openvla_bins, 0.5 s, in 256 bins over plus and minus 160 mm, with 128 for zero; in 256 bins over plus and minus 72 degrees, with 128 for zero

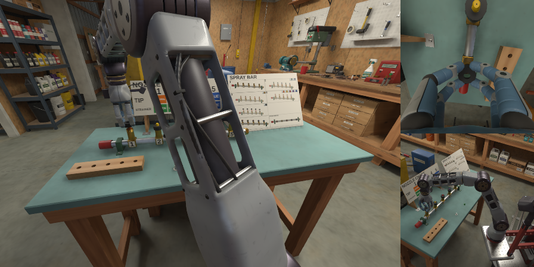R -288 -43 613, 0 88 48, 35 45 -82, 9, tips 19 -13 145, 18 12 145, -18 12 145, -18 -13 145. Base. Head -47 27. Camera 366, 0 -89 -46

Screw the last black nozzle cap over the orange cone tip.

129 136 133 128 128 128 0 128 128 128 128 128 128 128 128 128 128 128 128 128 128 128 128 128
